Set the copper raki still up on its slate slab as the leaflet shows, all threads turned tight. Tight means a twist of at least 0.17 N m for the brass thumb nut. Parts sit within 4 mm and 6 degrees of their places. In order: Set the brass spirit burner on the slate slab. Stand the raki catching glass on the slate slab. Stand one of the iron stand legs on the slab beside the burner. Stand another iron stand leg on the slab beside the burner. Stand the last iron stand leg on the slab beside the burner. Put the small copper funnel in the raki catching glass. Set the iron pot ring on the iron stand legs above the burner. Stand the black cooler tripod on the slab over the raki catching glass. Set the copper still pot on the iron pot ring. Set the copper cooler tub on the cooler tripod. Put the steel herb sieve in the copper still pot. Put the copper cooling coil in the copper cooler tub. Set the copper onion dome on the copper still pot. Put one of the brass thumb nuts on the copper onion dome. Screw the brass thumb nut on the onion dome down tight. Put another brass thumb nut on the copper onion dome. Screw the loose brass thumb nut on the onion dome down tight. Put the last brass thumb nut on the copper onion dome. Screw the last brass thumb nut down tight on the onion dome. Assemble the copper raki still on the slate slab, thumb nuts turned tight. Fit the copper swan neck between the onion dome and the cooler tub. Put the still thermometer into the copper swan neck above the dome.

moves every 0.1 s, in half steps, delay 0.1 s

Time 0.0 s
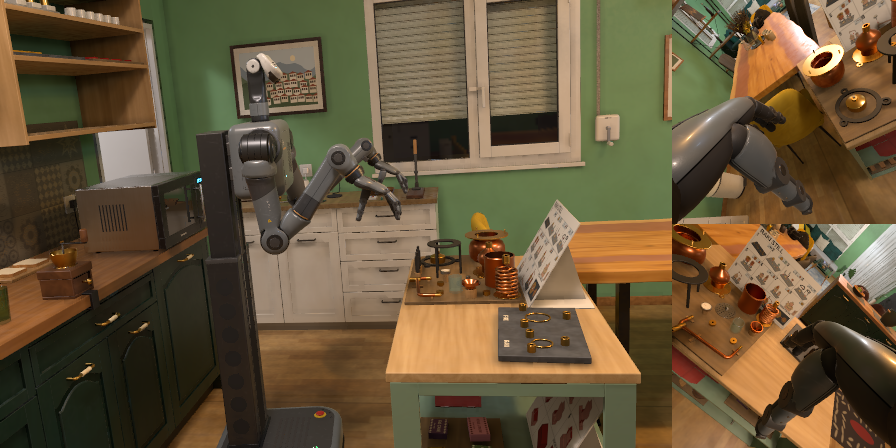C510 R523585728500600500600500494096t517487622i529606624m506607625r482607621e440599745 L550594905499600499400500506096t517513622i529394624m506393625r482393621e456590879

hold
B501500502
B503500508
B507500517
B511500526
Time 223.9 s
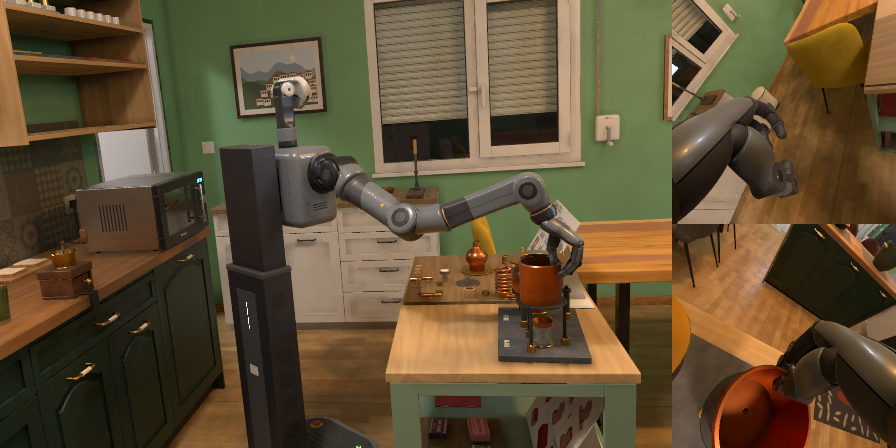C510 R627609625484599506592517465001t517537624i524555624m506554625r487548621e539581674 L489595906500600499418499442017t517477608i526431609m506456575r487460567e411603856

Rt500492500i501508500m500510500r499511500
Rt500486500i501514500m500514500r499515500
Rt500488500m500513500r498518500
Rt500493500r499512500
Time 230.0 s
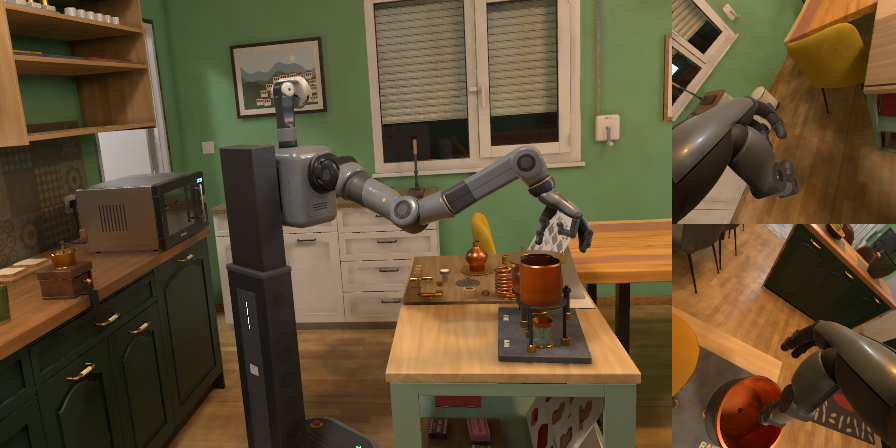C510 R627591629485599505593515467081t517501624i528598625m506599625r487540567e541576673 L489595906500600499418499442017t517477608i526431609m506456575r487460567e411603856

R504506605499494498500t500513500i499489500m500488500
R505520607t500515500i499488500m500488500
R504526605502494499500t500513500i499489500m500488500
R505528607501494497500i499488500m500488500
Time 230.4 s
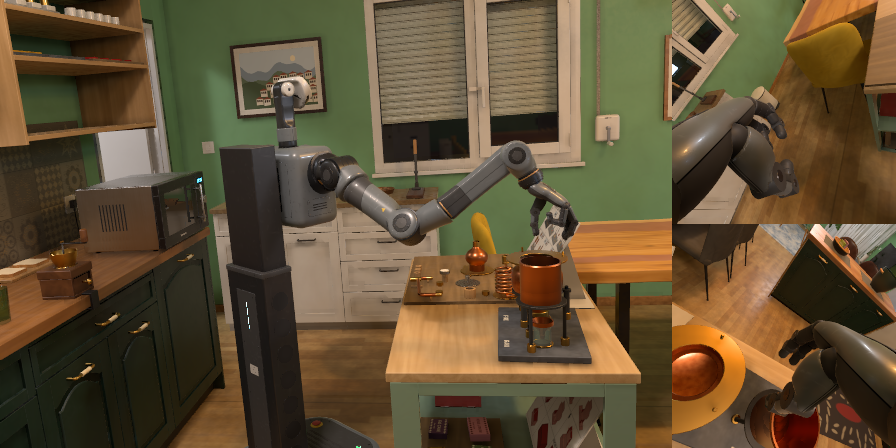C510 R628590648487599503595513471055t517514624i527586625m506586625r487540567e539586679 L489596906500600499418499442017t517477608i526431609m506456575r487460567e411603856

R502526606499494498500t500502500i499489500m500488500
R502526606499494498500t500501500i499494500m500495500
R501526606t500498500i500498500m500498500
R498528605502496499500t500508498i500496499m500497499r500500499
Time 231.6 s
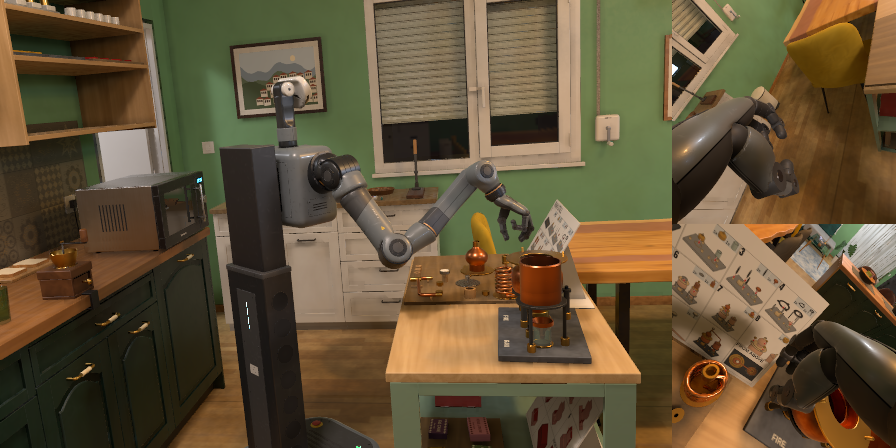C510 R623609718492600501598508483026t517526623i526569624m506568624r487540567e531607699 L489596906500600499418499442017t517477608i526431609m506456575r487460567e411603856

R464528598499494498500
R461528597
R460528595502494499500e483516523
R460532594501494497500
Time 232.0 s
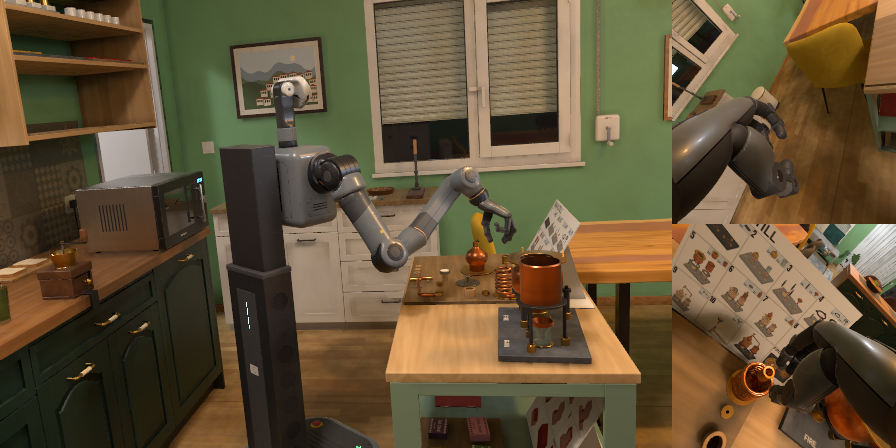C510 R616614740494600500599506486026t517526623i526569624m506568624r487540567e527612706 L489595906500600499418499442017t517477608i526431609m506456575r487460567e411603856

R461538591499494498500
R462544588499494498500
R463552586501494497500
R467564578501494497500
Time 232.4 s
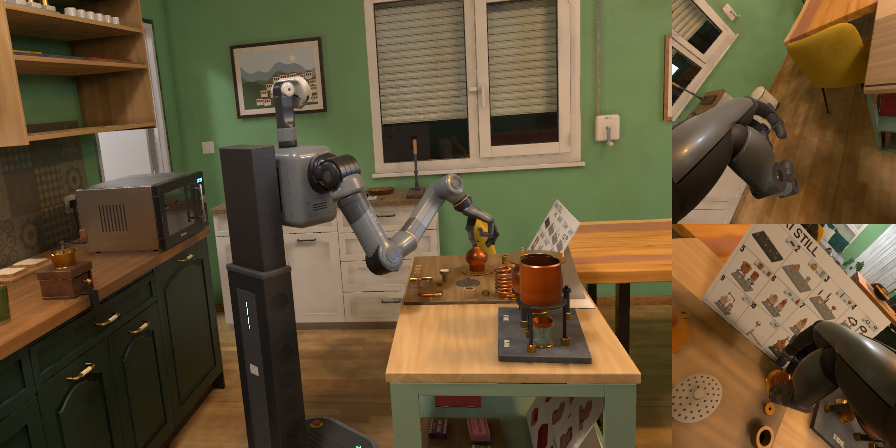C510 R607622760496600499600504491026t517526623i526569624m506568624r487540567e523615711 L489595906500600499418499442017t517477608i526431609m506456575r487460567e411603856

R470576569501492497500
R477586553501492497500e475508501
R484588538501494497500e477506496
R490572521501496497500e481504494
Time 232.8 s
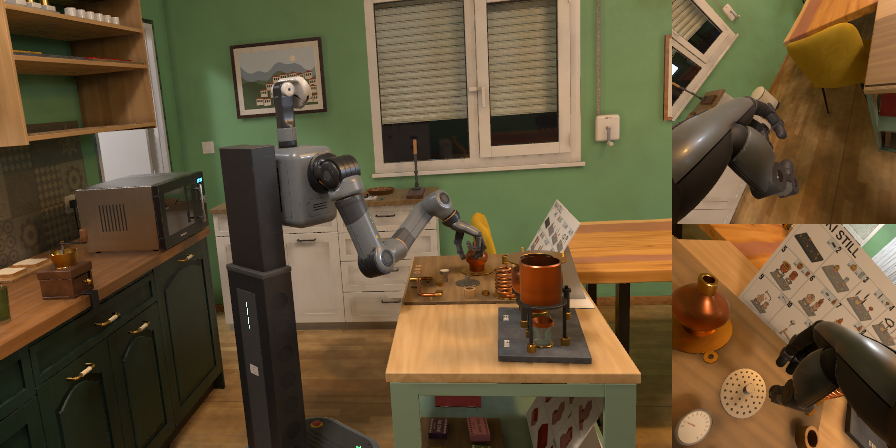C510 R601638775498600499600502496026t517526623i526569624m506568624r487540567e518617714 L489595906500600499418499442017t517477608i526431609m506456575r487460567e411603856

R495550508
R498526501
hold
hold
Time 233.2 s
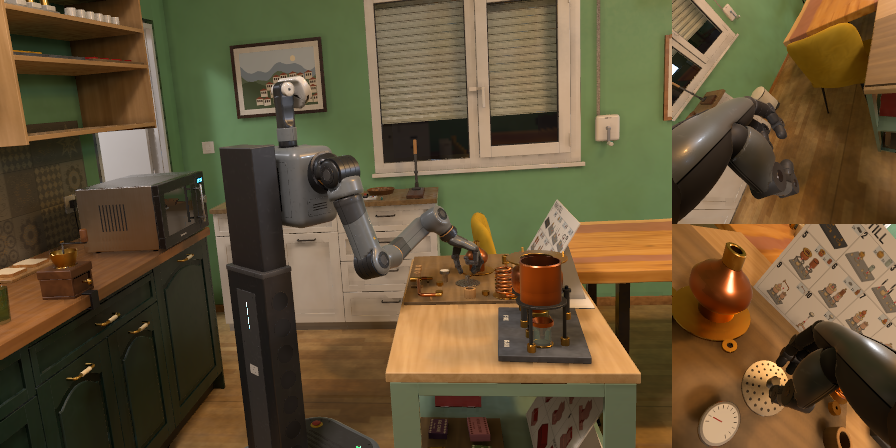C510 R600650778499600500600501498026t517526623i526569624m506568624r487540567e514618713 L489595906500600499418499442017t517477608i526431609m506456575r487460567e411603856

hold
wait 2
R502512499t500502500i500498500m500498500
R502524499498498501500t500504500i500496500m500496500
R500528500i500496500m500496500
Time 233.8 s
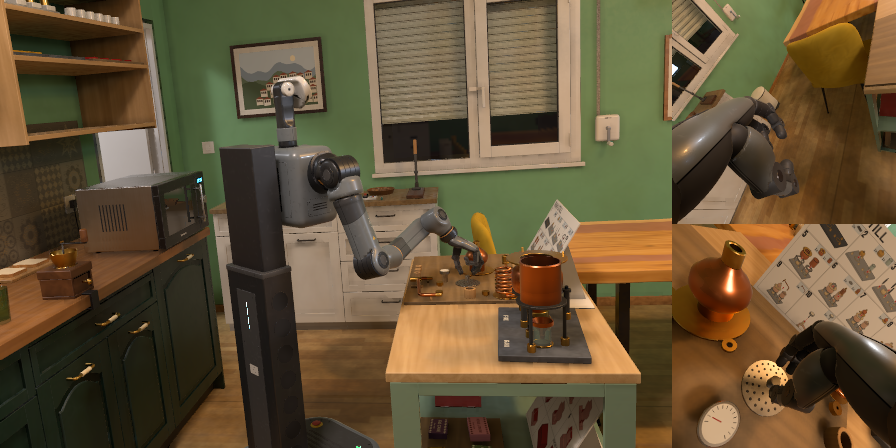C510 R600651777499600500600501498026t517526623i525569624m506568624r487540567e514618713 L489595906500600499418499442017t517477608i526431609m506456575r487460567e411603856

R500524500t500504500i500496500m500496500
R500514500t500503500i500496500m500495500
Rt500503500i500495500
R500500500t500503500i500495500m500495500
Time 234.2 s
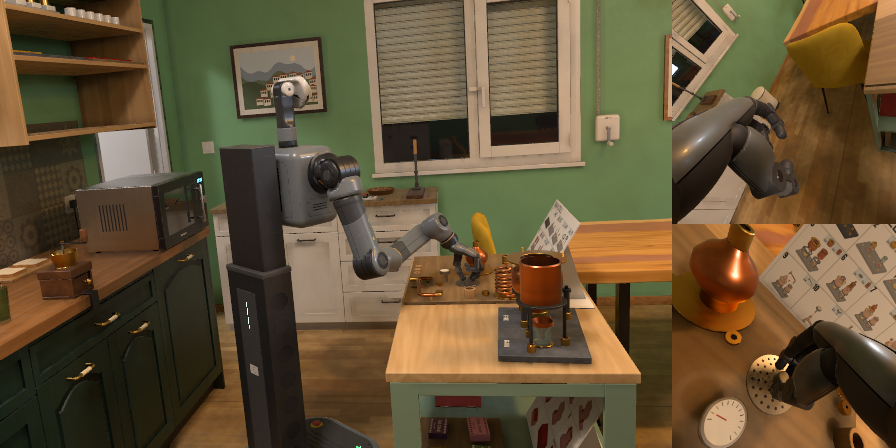C510 R600656777499600499600501499016t517530623i525564625m506563624r487540567e514618713 L489595906500600499418499442017t517477608i526431609m506456575r487460567e411603856

Rt500503500i500495500m500495500
Rt500504500i500495500m500495500
Rt500499500i500499500m500499500
Rt500506499i500498499m500498499r500500499
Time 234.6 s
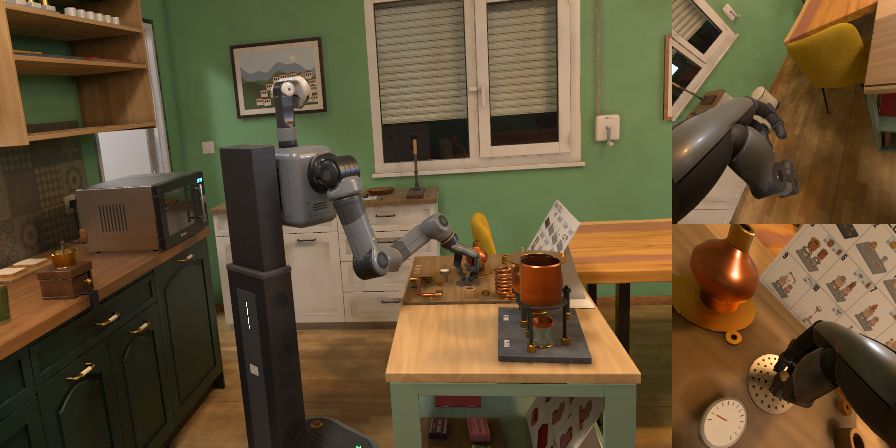C510 R600656777499600499600501499010t517532624i525559625m506557625r487540567e514618713 L489595906500600499418499442017t517477608i526431609m506456575r487460567e411603856

Rt501512496i500495498m500496497r500500497
Rt502517494i499493497m500494496
Rt502515495m500494497r500500497
Rt502515495i499491497m500493497r500500497
Rr500500497
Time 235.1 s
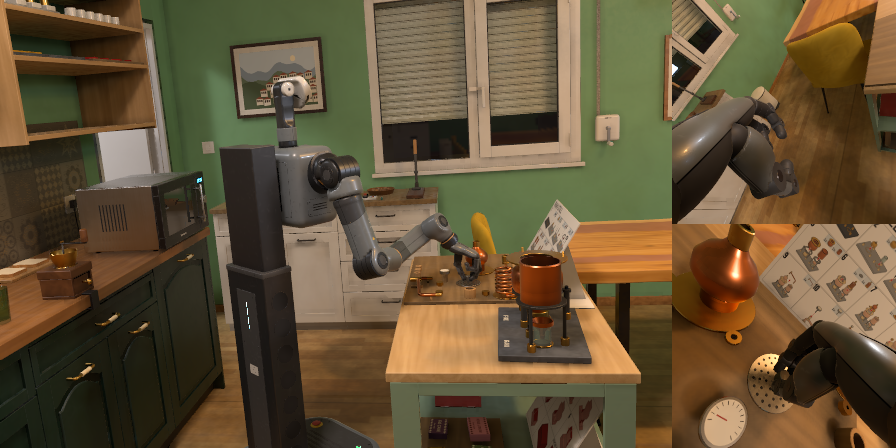C510 R600656777499600499600501499007t517534623i525559624m506557624r487540564e514618713 L489595906500600499418499442017t517477608i526431609m506456575r487460567e411603856

Rr500500497
Rr500500497
hold
Rr500501497
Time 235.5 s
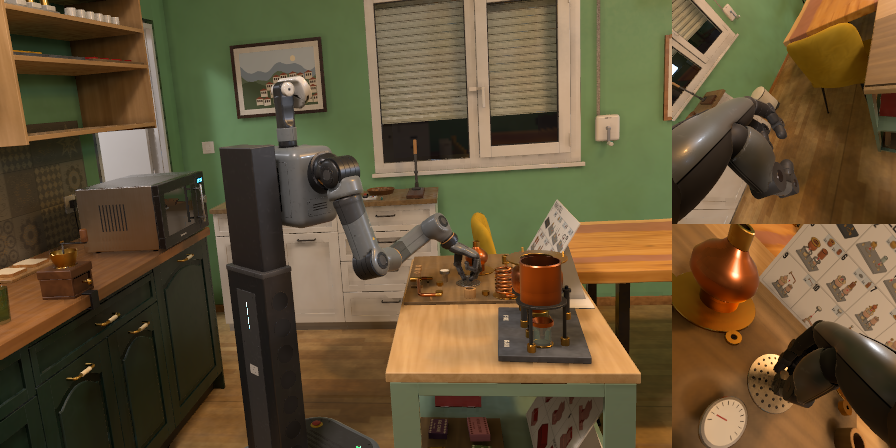C510 R600656777499600499600501499007t517534623i525558625m506556624r487540560e514618713 L489595906500600499418499442017t517477608i526431609m506456575r487460567e411603856

hold
R500496500
R500472500r500501499
R500444500
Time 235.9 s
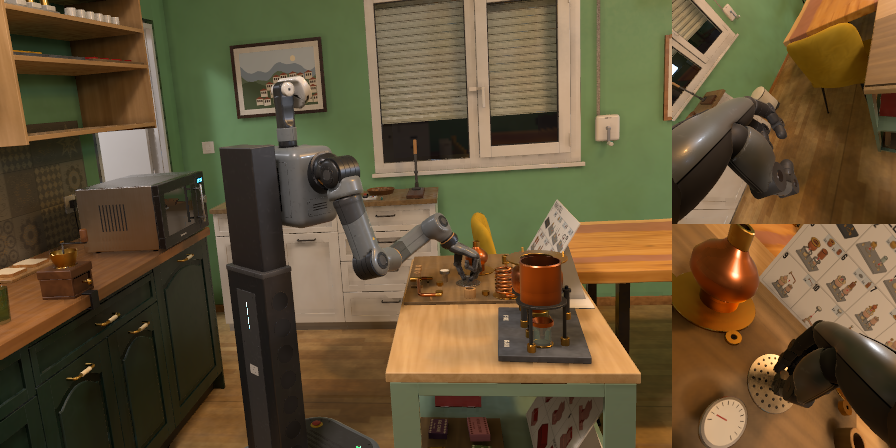C510 R600656777499600499600501499007t517534623i525558625m506556624r487541558e514618713 L489595906500600499418499442017t517477608i526431609m506456575r487460567e411603856

R502416495
R503402486500502500500
R510404462e524492491
R517418436500502500500e523490475
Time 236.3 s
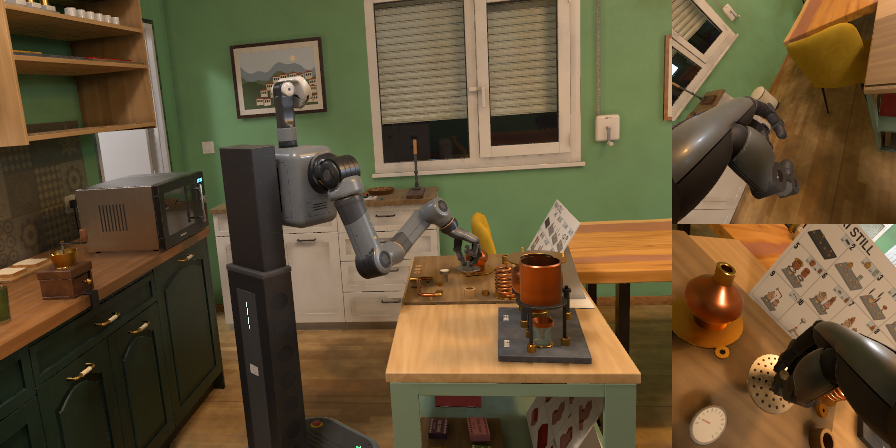C510 R600639776499600499600501498007t517534623i525558625m506557624r487542557e516618714 L489595906500600499418499442017t517477608i526431609m506456575r487460567e411603856

R524432419
R524444415
R521458424
R515470441500502500500
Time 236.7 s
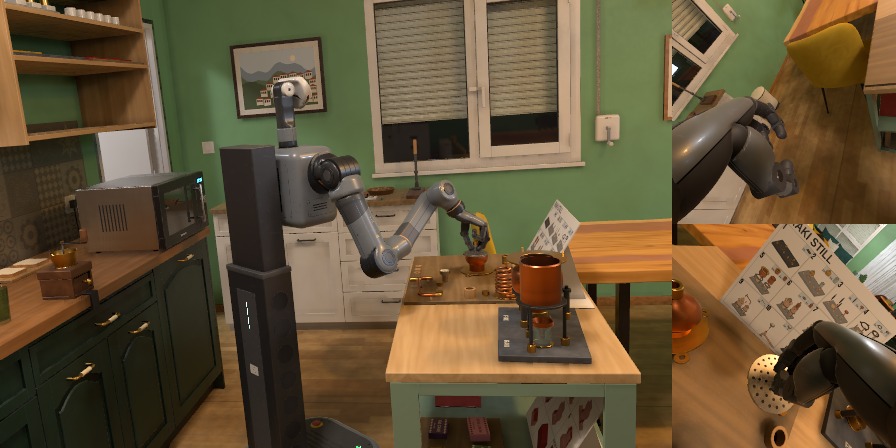C510 R605624760499600500600501497007t517534623i525558625m506557624r487542557e520616708 L489595906500600499418499442017t517477608i526431609m506456575r487460567e411603856

R512480457
R510482464
R515476448
R520468427498502501500
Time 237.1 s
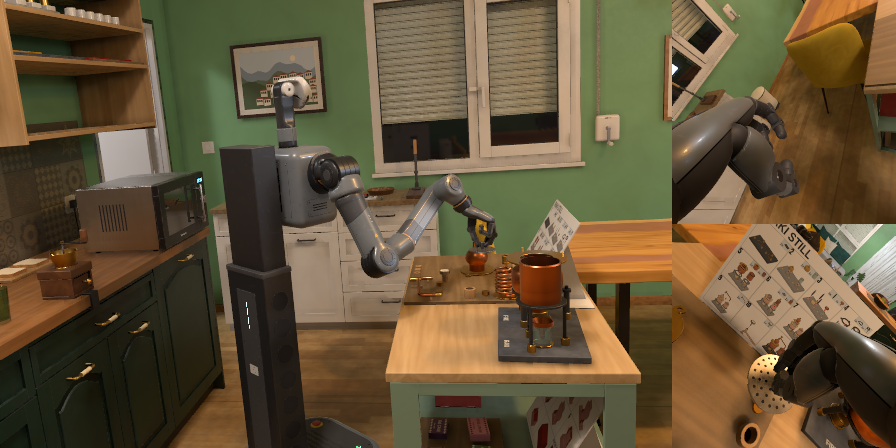C510 R608619750499600500600501496007t517534623i525558625m506557624r487542557e520614704 L489595906500600499418499442017t517477608i526431609m506456575r487460567e411603856

R523462411
R525460406e510482464
R526458403499502498500e512480464
R528456402e514480469
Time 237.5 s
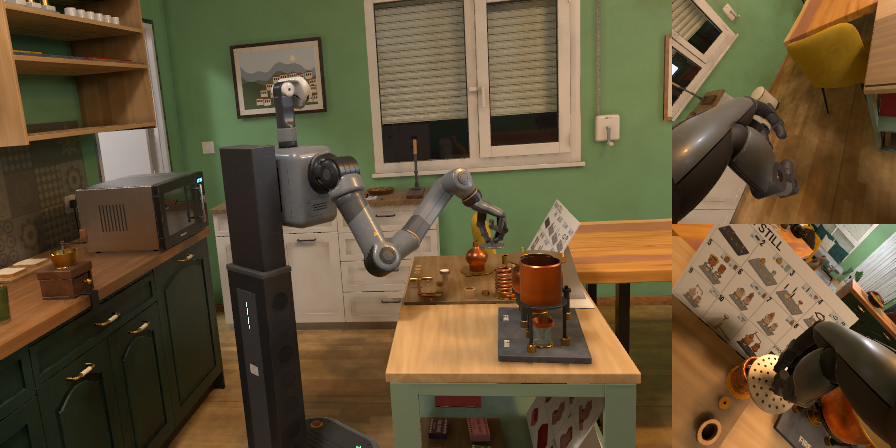C510 R612613735499600500600501496007t517534623i525558625m506556624r487542557e522612698 L489595906500600499418499442017t517477608i526431609m506456575r487460567e411603856

R526458403500502500500e518478472
R525458406
R522464415
R520470431
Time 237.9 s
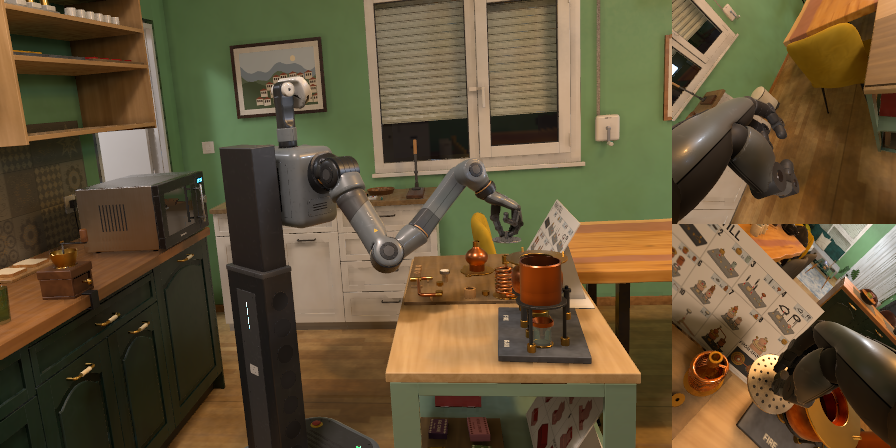C510 R618603711499600500600501494007t517534623i525558625m506556624r487542557e525607692 L489595906500600499418499442017t517477608i526431609m506456575r487460567e411603856

R513478453
R509484467499502498500
R513480455
R518474434
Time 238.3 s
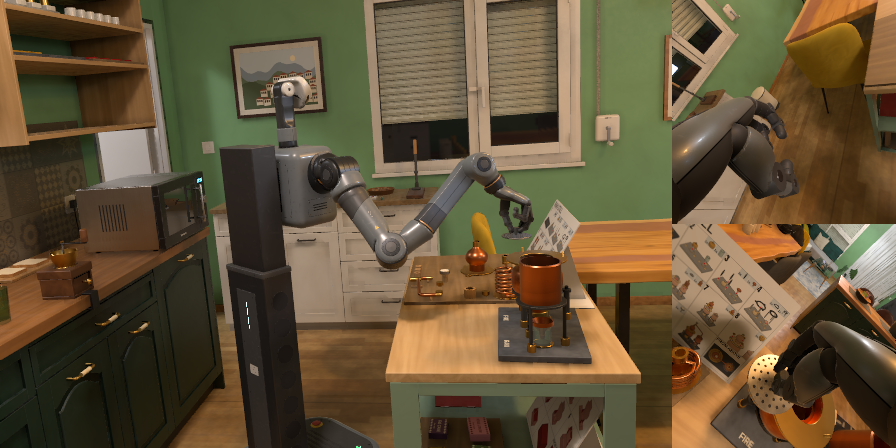C510 R621598700499600500600501494007t517534623i525558625m506556624r487542557e528604689 L489595906500600499418499442017t517477608i526431609m506456575r487460567e411603856

R524474415500502500500
R526482408
R521518424500502500500
R513556448
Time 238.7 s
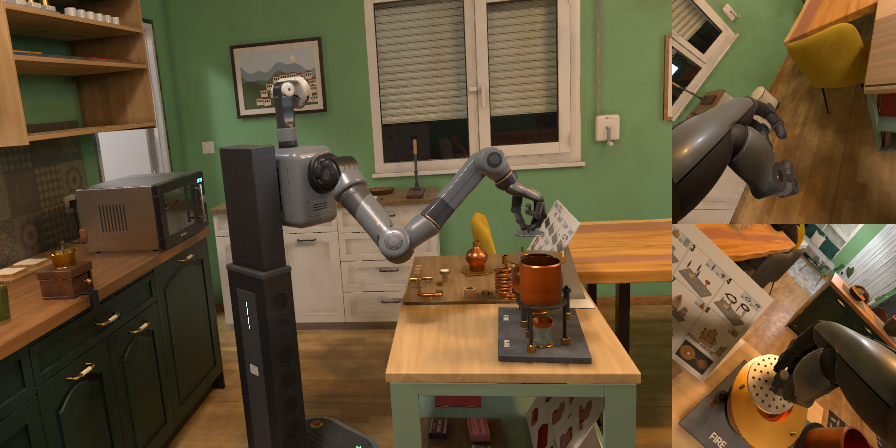C510 R627593683499600500600501493007t517534623i525558625m506556624r487542557e532598684 L489595906500600499418499442017t517477608i526431609m506456575r487460567e411603856

R506568475m500494498r500501499
R502556493497502499500
R498532501
hold
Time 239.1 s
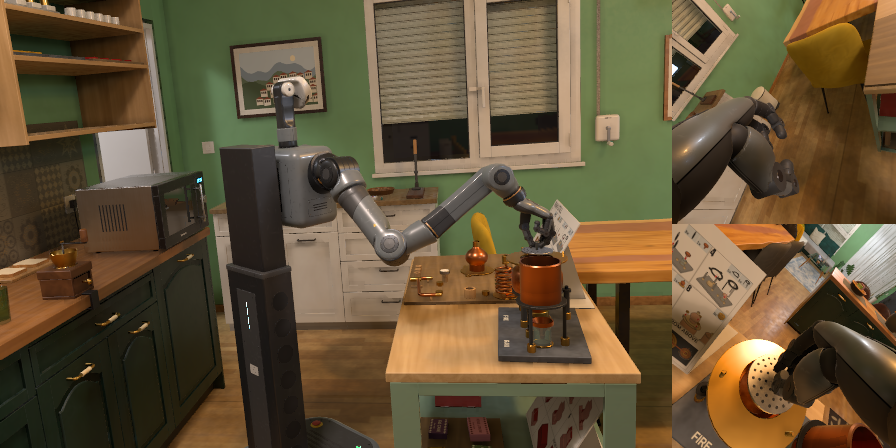C510 R628605675499600500600501492007t517534623i525558625m506557624r486543556e528601684 L489595906500600499418499442017t517477608i526431609m506456575r487460567e411603856

hold
hold
hold
R501502502501500502500
R501504502499500503500
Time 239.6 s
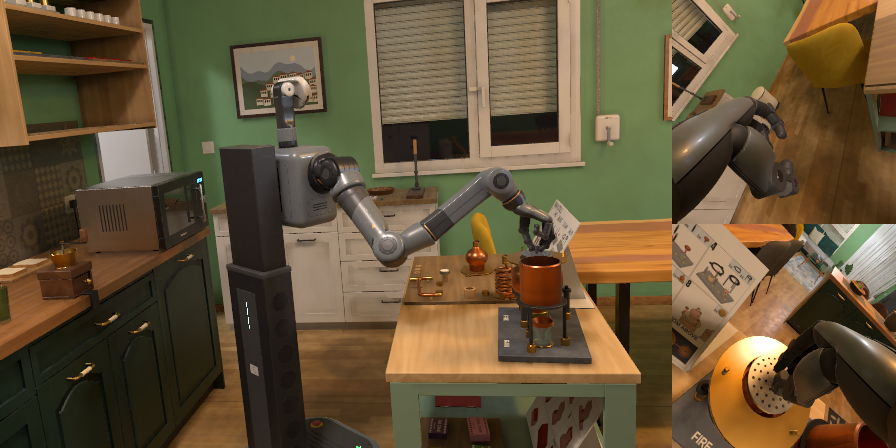C510 R628606676499600499600501492007t517534623i525558625m506557624r486543556e527601685 L489595906500600499418499442017t517477608i526431609m506456575r487460567e411603856

R501506502499500503500
R500506500
R500508500
R500510500
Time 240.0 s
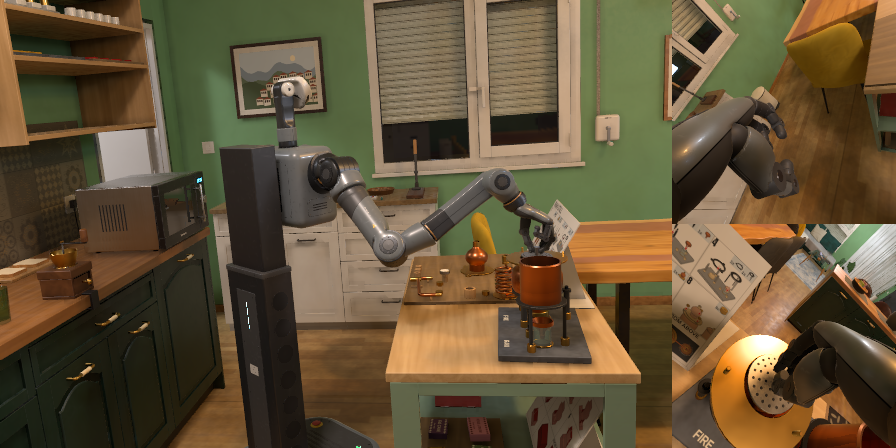C510 R628608676498600499600502492007t517534623i525558625m506557624r486543556e527601685 L489595906500600499418499442017t517477608i526431609m506456575r487460567e411603856

R500510500
R499508498
R499508498
R500508500
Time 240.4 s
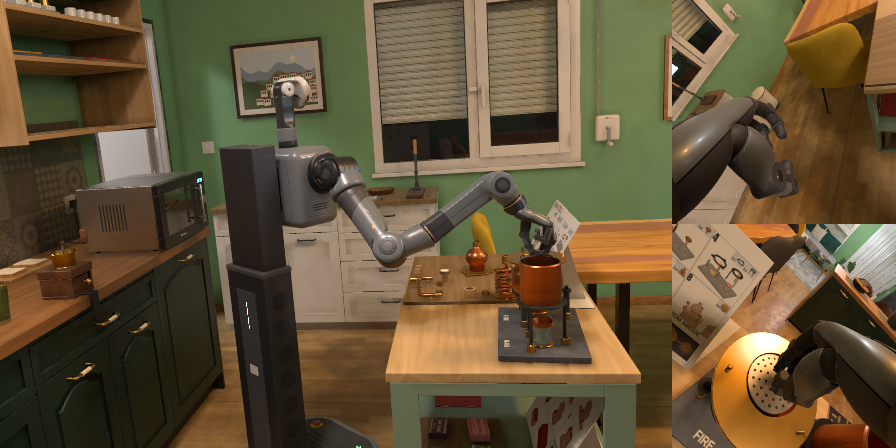C510 R628610676498600499600502492007t517534623i525558625m506557624r486543556e527602685 L489595906500600499418499442017t517477608i526431609m506456575r487460567e411603856

R500508500
R500510500
R498510501
R498510501
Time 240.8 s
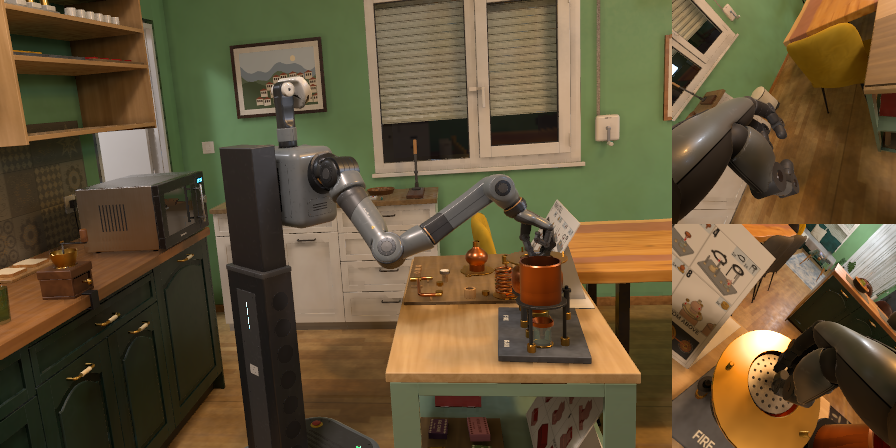C510 R628612676498600499600502492007t517534623i525558625m506557624r486543556e526603685 L489595906500600499418499442017t517477608i526431609m506456575r487460567e411603856

R500508500
R500508500
R500506500
hold
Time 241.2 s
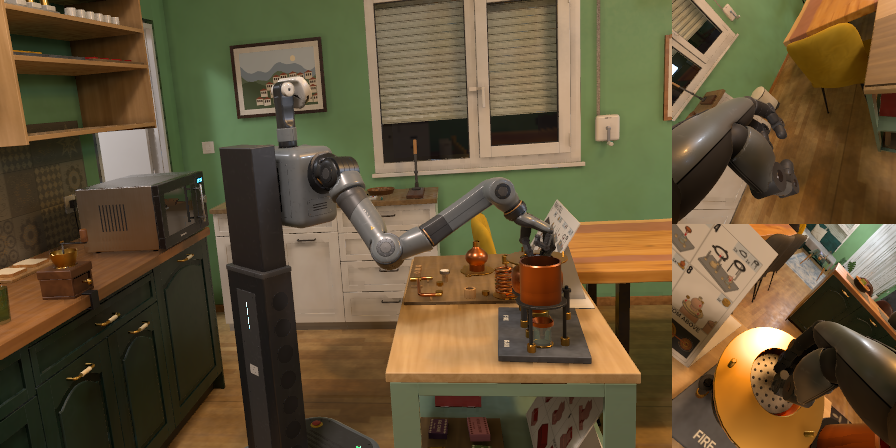C510 R628614676498600499600502492007t517534623i525558625m506556624r486543556e525603686 L489595906500600499418499442017t517477608i526431609m506456575r487460567e411603856

R500500500
hold
hold
hold
hold
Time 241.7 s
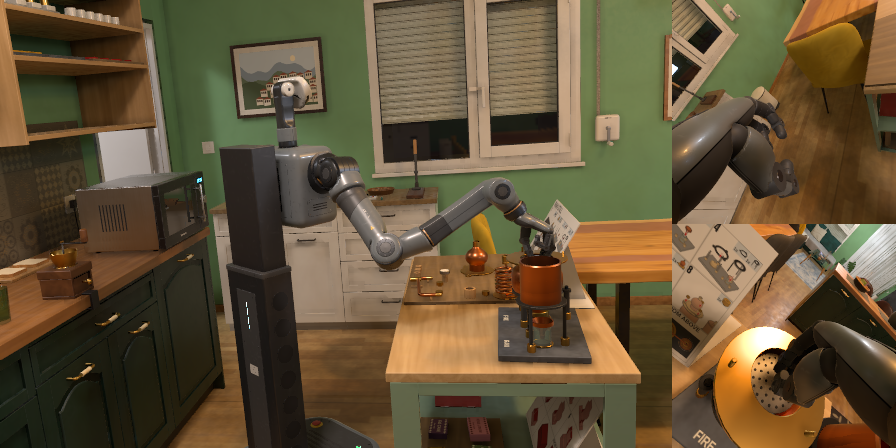C510 R628614676498600499600502492007t517534623i525559625m506556625r486543556e525603686 L489595906500600499418499442017t517477608i526431609m506456575r487460567e411603856

hold
Rt501508498i500495499m500497499
Rt500501500i500499500m500499500
Rt500499500i500501500m500501500
Rt500499500i500502500m500502500
Rt500499500i500503500m500503500
Rt500498500i500503500m500503500
Rt500492500i501508500m500511500r500499503
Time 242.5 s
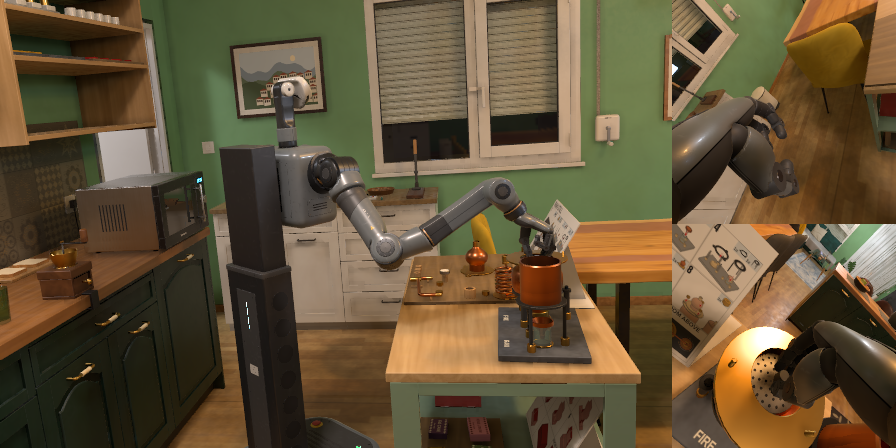C510 R628614676498600499600502492012t517532624i525561625m506559625r486543556e525603686 L489595906500600499418499442017t517477608i526431609m506456575r487460567e411603856

Rt500492500i501508500r500499505
Rt500495500r500499505
Rr500499505
Rr500499505
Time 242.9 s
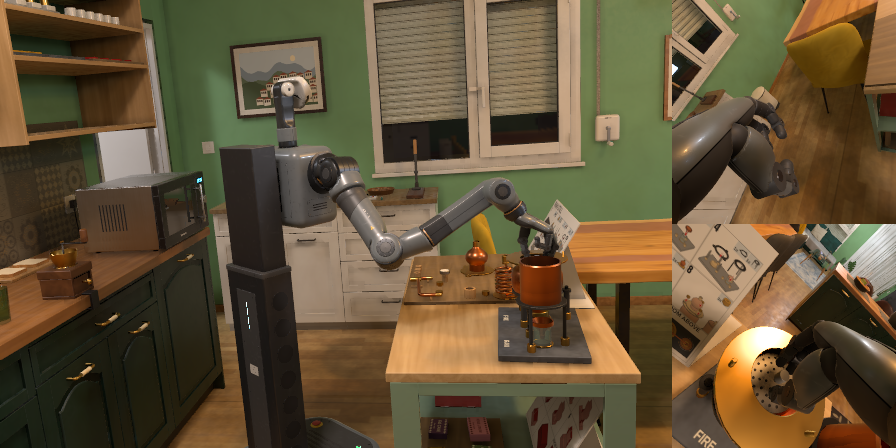C510 R628614676498600499600502492028t517524624i526569625m506568624r487542561e525603686 L489595906500600499418499442017t517477608i526431609m506456575r487460567e411603856

Rr500499505
hold
hold
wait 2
R500488500
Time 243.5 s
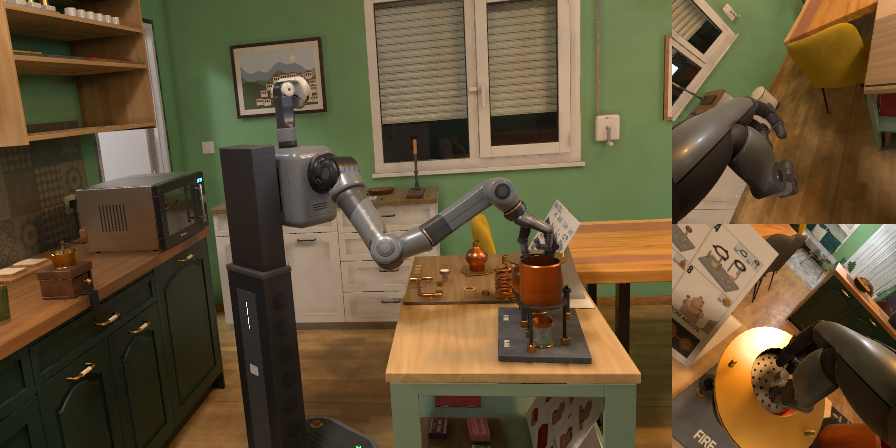C510 R628614676498600499600502492028t517524624i526569625m506569624r487541566e525603686 L489595906500600499418499442017t517477608i526431609m506456575r487460567e411603856

R500466500
R499442504
R498428513
R497438533500498500500
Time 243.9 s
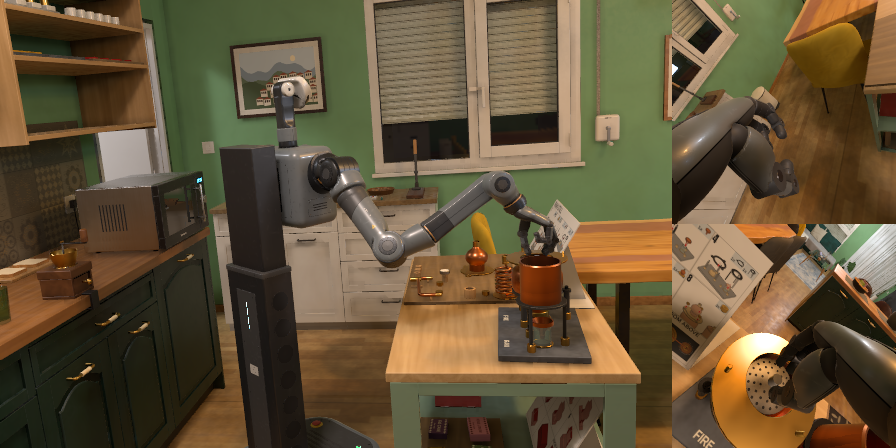C510 R628607676498600499600502492028t517524624i526569625m506569625r487541567e527601685 L489595906500600499418499442017t517477608i526431609m506456575r487460567e411603856

R495474562500496500500
R493506573
R495514557
R497512539
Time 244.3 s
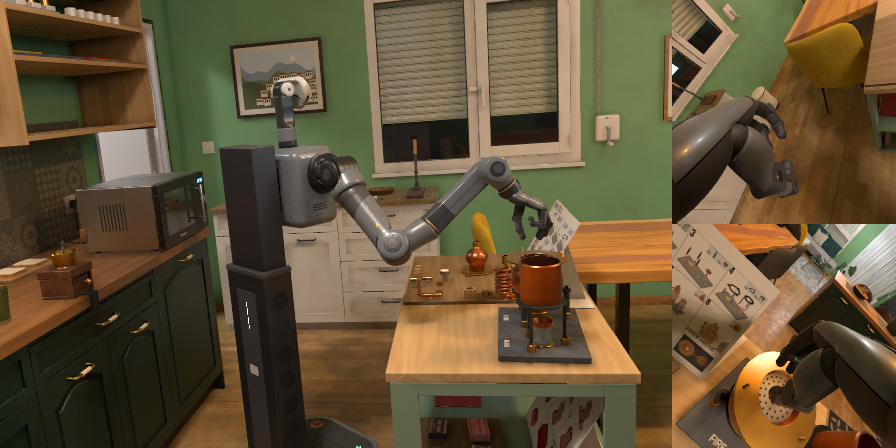C510 R627600687498600499600502493028t517524624i526569625m506569625r487541567e530601687 L489595906500600499418499442017t517477608i526431609m506456575r487460567e411603856

R496514536502498499500
R494520549
R494526570500498500500
R494532587500498500500
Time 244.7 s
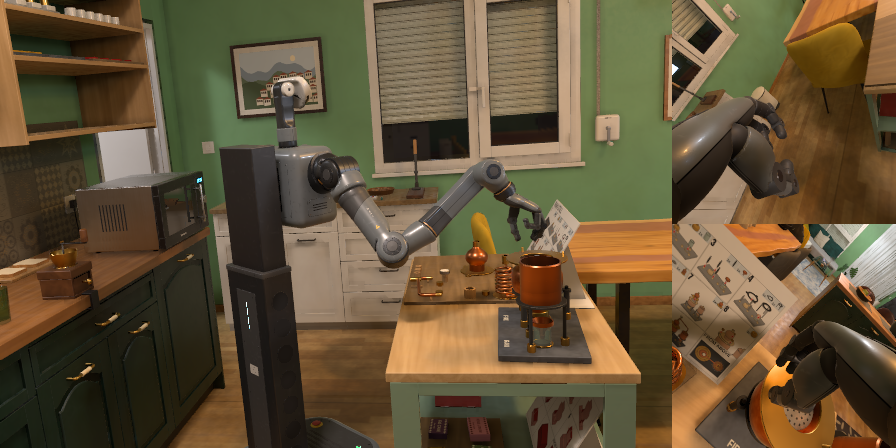C510 R627604696498600499600502494028t517524624i526569625m506569625r487541567e529604690 L489595906500600499418499442017t517477608i526431609m506456575r487460567e411603856

R492534595
R490534595500498500500
R492534595502496499500
R491536593
